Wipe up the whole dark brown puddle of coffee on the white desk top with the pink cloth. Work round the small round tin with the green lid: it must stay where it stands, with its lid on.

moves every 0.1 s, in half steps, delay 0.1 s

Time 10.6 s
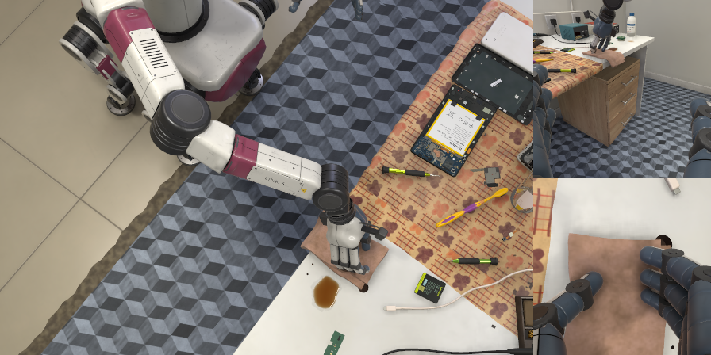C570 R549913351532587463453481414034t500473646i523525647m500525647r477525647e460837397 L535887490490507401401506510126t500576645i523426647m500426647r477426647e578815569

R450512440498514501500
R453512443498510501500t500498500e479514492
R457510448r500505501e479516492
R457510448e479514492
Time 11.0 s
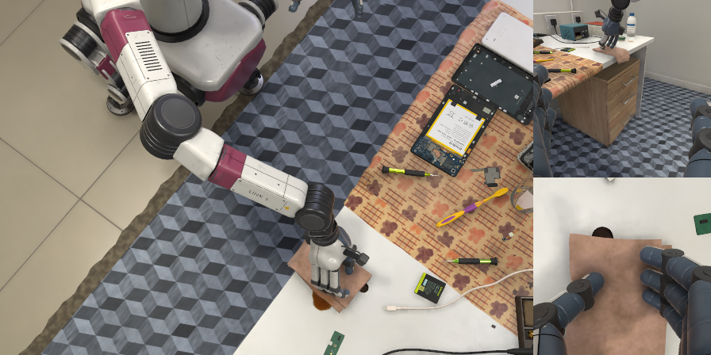C570 R538913338528587460444480419033t500474645i523525647m500525647r477526647e454839395 L535887491490507401401506510126t500576645i523426647m500426647r477426647e578815569

R458510449498500501500r500504501
R460510458
R462510472
R477510501r500504501
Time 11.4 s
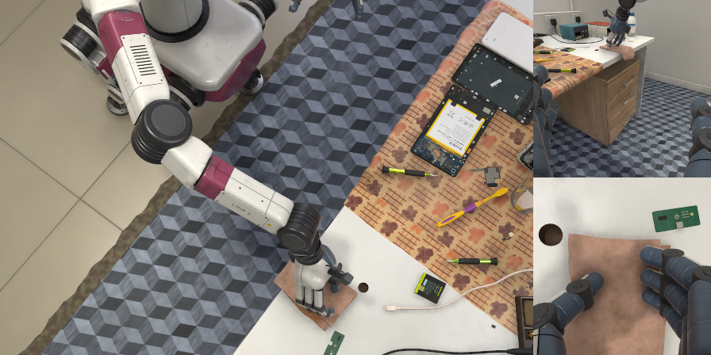C570 R531913329528587459444480419034t500473645i523525647m500525647r477526647e451840394 L535887490490507401401506510126t500576645i523426647m500426647r477426647e578815569

R495510531
R517510546503500503500t500497501r500502501
R531510547t500495501
R539510535r500499500
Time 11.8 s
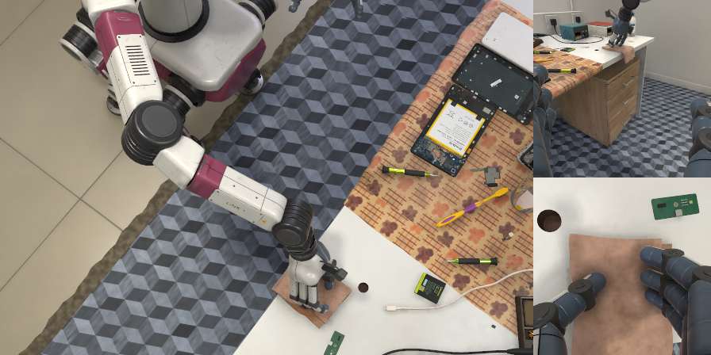C570 R530913333528587459444480419031t500476644i523525647m500525647r477529647e448837393 L535887490490507401401506510126t500576645i523426647m500426647r477426647e578815569

R537510518500500500500t500493502r500497500
R518510490
R495510467t500492502r500496500e504522502
R476510452499500498500t500493501e492522497
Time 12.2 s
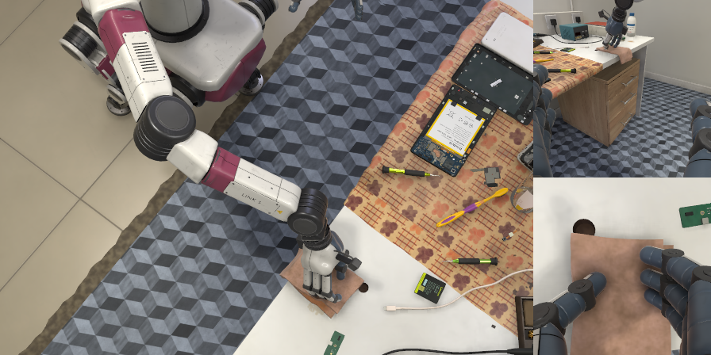C570 R536913337527587459444479420032t500475645i523525647m500525647r477527647e453837395 L535887491490507401401506510126t500576645i523426647m500426647r477426647e578815569

R465512451e485516495
R462512466r500502500
R470512487t500499500r500503500
R493512514500500503500r500504500
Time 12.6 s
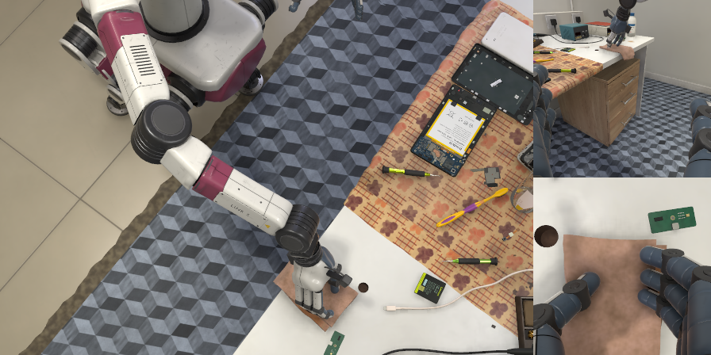C570 R530913328529587459444480420038t500469645i523525647m500525647r477522646e449839393 L535887491490507401401506510126t500576645i523426647m500426647r477426647e578815569

R516512534t500502500i500499500m500499500r500500501
R537510545t500505499i500497499m500497499r500496500
R547510547t500506499i500495499m500495499r500492499
R552510544501500502500t500503499
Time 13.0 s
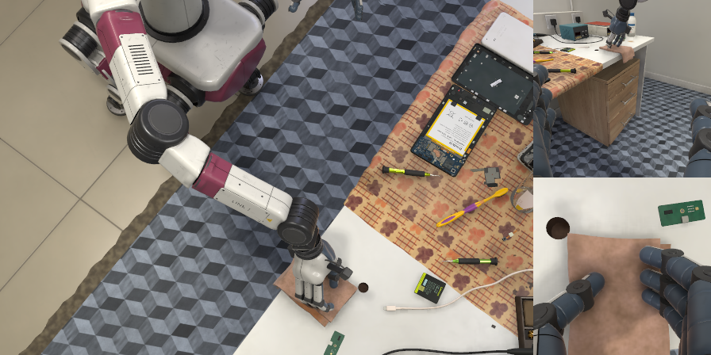C570 R533913334528587458444479420031t500475644i523524646m500524646r477526647e451838394 L535887490490507401401506510126t500576645i523426647m500426647r477426647e578815569

R555510542i500498500m500498500e543512518
R557510538502494499500t500498501r500493499
R560508532502490499500t500497501
R566508527499488498500
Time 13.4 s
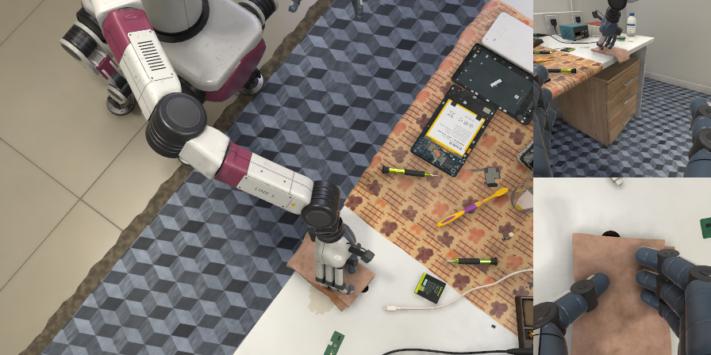C570 R546913343528587459446479418024t500479643i523521646m500521646r477525647e462839399 L535887490490507401401506510126t500576645i523426647m500426647r477426647e578815569

R566510524499488498500t500497501
R557510519500488497500t500497501i500501501m500501501r500495500
R544510514500490497500r500496500
R525510507
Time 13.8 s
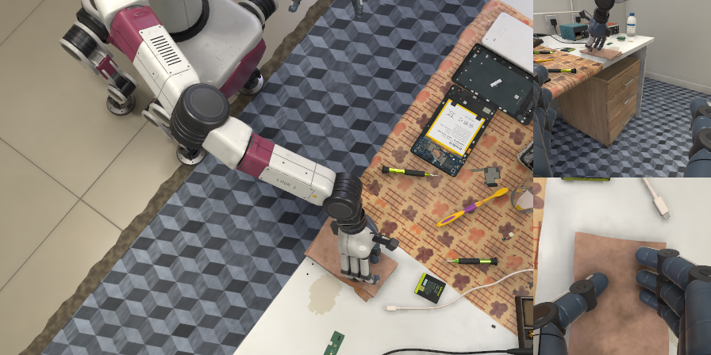C570 R557913347531586461453478415025t500478643i523521646m500521646r477523646e470842403 L535887490490507401401506510126t500576645i523426647m500426647r477426647e578815569

Rt500497501r500496500
R504510502
hold
R504506502t500497501
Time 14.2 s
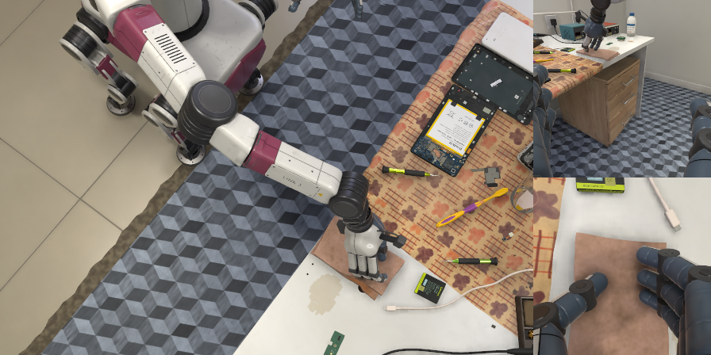C570 R560913347533586461454478414027t500477644i523522647m500522647r477523647e472843405 L535887490490507401401506510126t500576645i523426647m500426647r477426647e578815569

R504492502t500490502i500507501m500507501r500504501
R503472503t500478502i500521501m500521501r500519501
R500444506t500471501i500527500m500527500r500527500
R491426511t500476500i500524499m500524499r500525499e470454481
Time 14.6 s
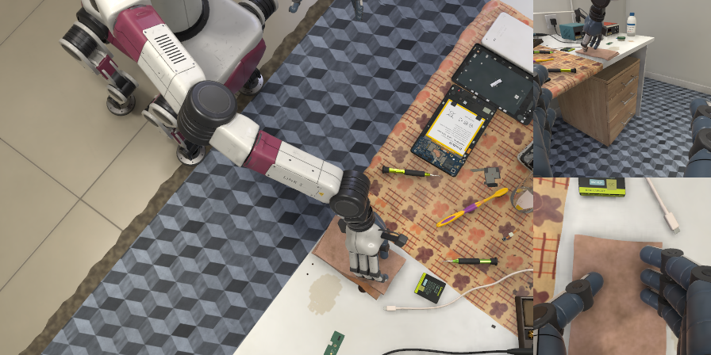C570 R560911348533586461454479414042t500469645i523529648m500529648r477528648e472841405 L535887490490507401401506510126t500576645i523426647m500426647r477426647e578815569

R476426527t500485499e449446473
R462436542
R457440548
R457448548
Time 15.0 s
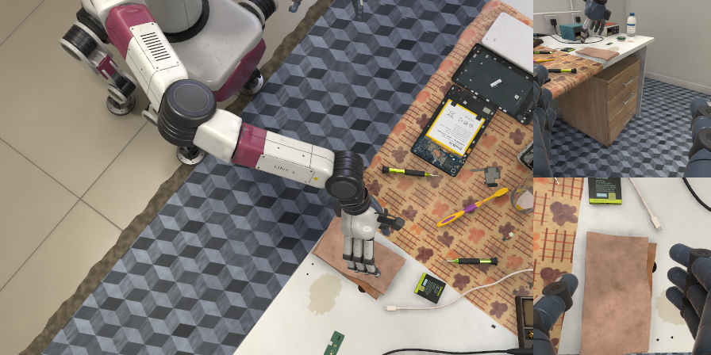C570 R556895353533586461454479414087t500447645i523552647m500552647r477552647e462829399 L535887490490507401401506510126t500576645i523426647m500426647r477426647e578815569

R468462539
R477478525
R489490512
hold
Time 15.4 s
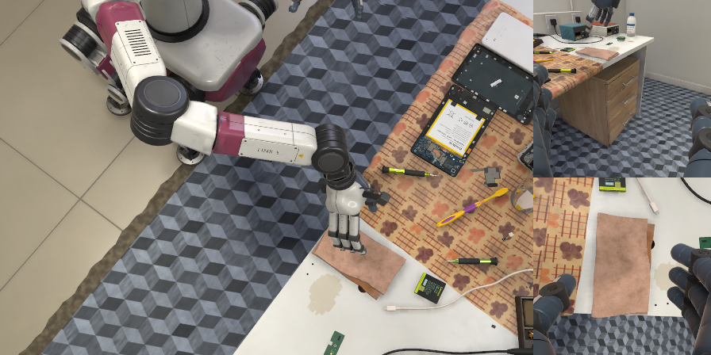C570 R549886361534586461454479414089t500446645i523552647m500552647r477552647e452820396 L535887490490507401401506510126t500576645i523426647m500426647r477426647e578815569

hold
hold
hold
hold
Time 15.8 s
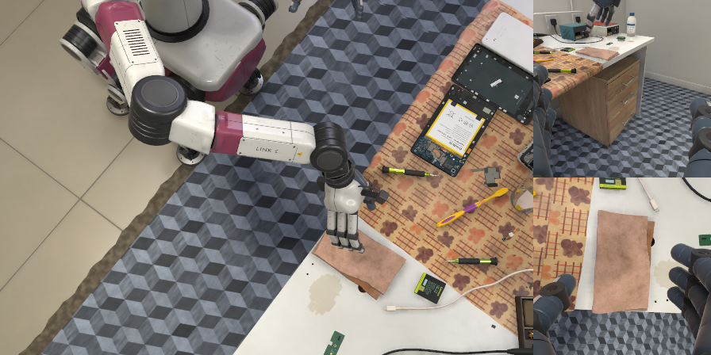C570 R548886362533586461454479414089t500446645i523552647m500552647r477552647e452820396 L535887490490507401401506510126t500576645i523426647m500426647r477426647e578815569

hold
hold
hold
hold
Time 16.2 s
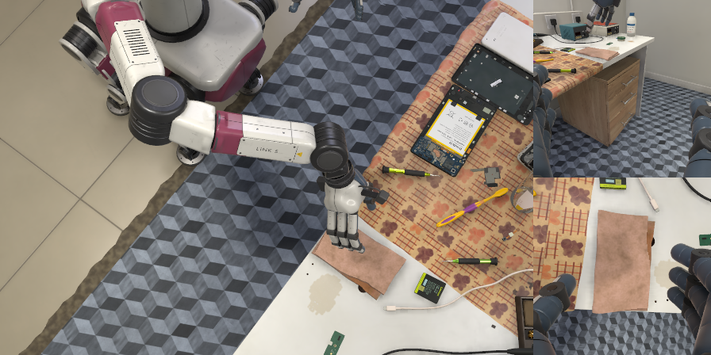C570 R548886362533586461454479414089t500446645i523552647m500552647r477552647e452820396 L535887490490507401401506510126t500576645i523426647m500426647r477426647e578815569

hold
hold
hold
hold
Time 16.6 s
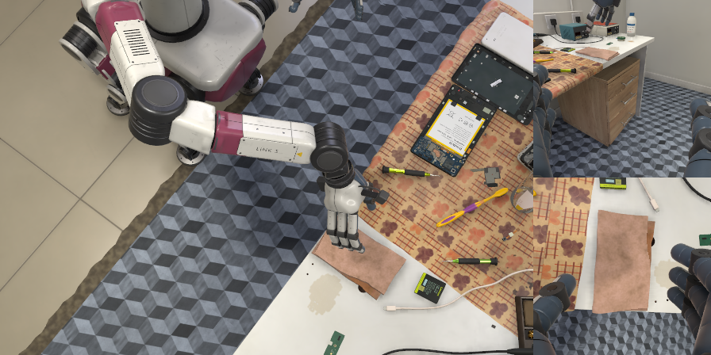C570 R548886362533586461454479414089t500446645i523552647m500552647r477552647e452820396 L535887490490507401401506510126t500576645i523426647m500426647r477426647e578815569

hold
hold
hold
hold
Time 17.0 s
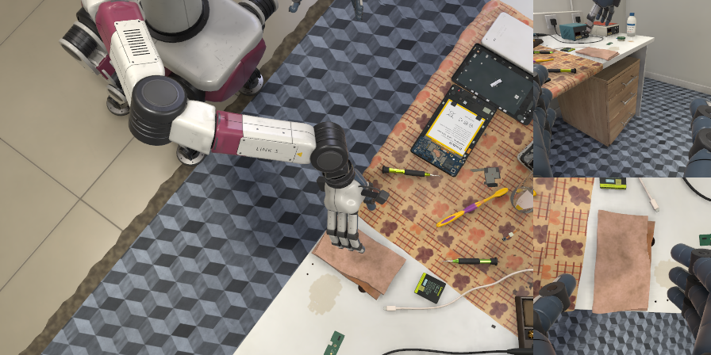C570 R548886362533586461454479414089t500446645i523552647m500552647r477552647e452820396 L535887490490507401401506510126t500576645i523426647m500426647r477426647e578815569

hold
hold
hold
hold
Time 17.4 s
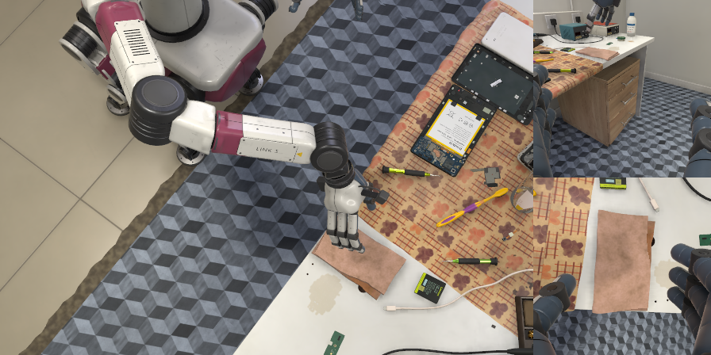C570 R548886362533586461454479414089t500446645i523552647m500552647r477552647e452820396 L535887490490507401401506510126t500576645i523426647m500426647r477426647e578815569

done
